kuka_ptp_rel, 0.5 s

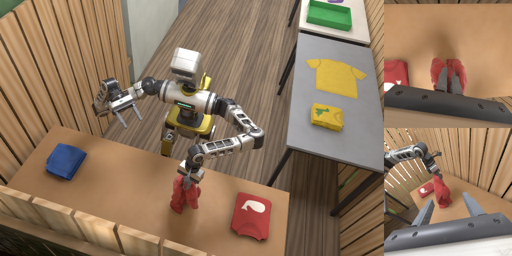R joints 55 48 1 128 -81 89 -171, 374 -170 1255, 50 76 -42, 84 -55 0, 69. L joints 115 37 -102 92 -80 81 -140, 517 154 1097, 25 -6 -97, -24 -97 0, 6. Torso joints 426. Base. Camera 1151 289 2322, -61 -14 -78, -31 95 7

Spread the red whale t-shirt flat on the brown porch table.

R: PTP_REL {A1 0.39, A2 0.00, A3 -0.15, A4 -0.17, A5 0.09, A6 0.09, A7 0.11}
L: PTP_REL {A1 10.30, A2 3.53, A3 4.42, A4 8.12, A5 3.37, A6 2.56, A7 2.99}
L: GRIP(0.0)
SET_torso({t1 -1.4})
